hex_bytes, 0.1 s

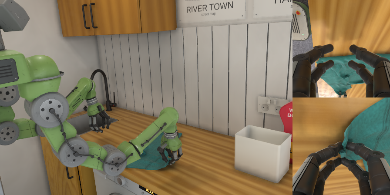R 75 627 1129, 2 97 26, -76 -15 63, 0, tips 19 -1 147, 18 15 146, -18 5 148, -18 -5 148. L -286 537 1370, 22 98 -2, 61 -12 78, 30, tips 18 23 146, 18 -23 147, -18 -23 147, -18 23 147. Base. Camera 1567, -2 27 96, 100 8 0

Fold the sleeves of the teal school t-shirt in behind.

7F083079C800800800FFF800800800800800800800800800800800800800800800800800800C30800800800800800800800800800800800800800800800
